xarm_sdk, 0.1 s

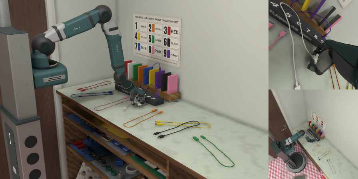R 576 -96 8, 3 -1 -100, 98 -21 3, 4, tips 17 33 106, 19 58 109, 6 45 63. Base. Camera -550 -1573 732, 56 76 -32, 80 -60 -1
arm.set_servo_cartesian([575.8, -95.5, 8.3, 178.0, 0.0, 77.9])
arm.set_gripper_position(33)
arm.move_thumb(17.4, 33.0, 106.3)
arm.move_index(19.1, 58.2, 108.6)
arm.move_middle(6.3, 45.2, 62.6)
base.move(0.0, 0.0, 0.0)

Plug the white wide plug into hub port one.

arm.set_servo_cartesian([573.6, -105.1, 1.2, 178.0, 0.0, 76.9])
arm.set_gripper_position(0)
arm.move_thumb(17.3, 37.0, 103.4)
arm.move_index(20.3, 49.1, 103.5)
arm.move_middle(6.3, 45.3, 63.2)
